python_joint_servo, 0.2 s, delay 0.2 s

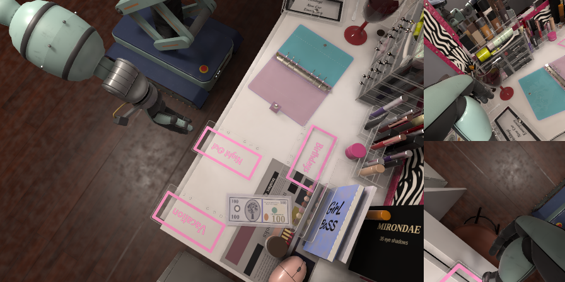R joints 4 100 -32 101 -78 32 -6, 487 -553 6, 90 16 -41, -42 0 -91, 28, tips 15 25 124, 21 68 125, 4 68 125, -12 69 122. L joints 92 13 -74 96 56 -99 75, 566 -33 203, 0 0 -100, -100 0 0, 96, tips 15 12 123, 21 -106 124, 4 -106 125, -13 -107 122. Torso joints 252. Camera 647 -707 665, -12 23 -96, 87 50 1
right.servo_j([0.071, 1.743, -0.558, 1.768, -1.356, 0.558, -0.097])
right.gripper.move(0.028)
right.move_thumb(0.015, 0.025, 0.124)
right.move_index(0.021, 0.068, 0.125)
right.move_middle(0.004, 0.068, 0.125)
right.move_ring(-0.012, 0.069, 0.122)
left.servo_j([1.609, 0.228, -1.292, 1.669, 0.974, -1.725, 1.308])
left.gripper.move(0.096)
left.move_thumb(0.015, 0.012, 0.123)
left.move_index(0.021, -0.106, 0.124)
left.move_middle(0.004, -0.106, 0.125)
left.move_ring(-0.013, -0.107, 0.122)
torso.move(0.252)

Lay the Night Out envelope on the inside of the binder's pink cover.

right.servo_j([0.067, 1.681, -0.491, 1.732, -1.404, 0.630, -0.090])
right.gripper.move(0.021)
right.move_thumb(0.015, 0.030, 0.124)
right.move_index(0.021, 0.063, 0.125)
right.move_middle(0.004, 0.063, 0.125)
right.move_ring(-0.012, 0.064, 0.122)
left.servo_j([1.609, 0.226, -1.293, 1.667, 0.974, -1.724, 1.307])
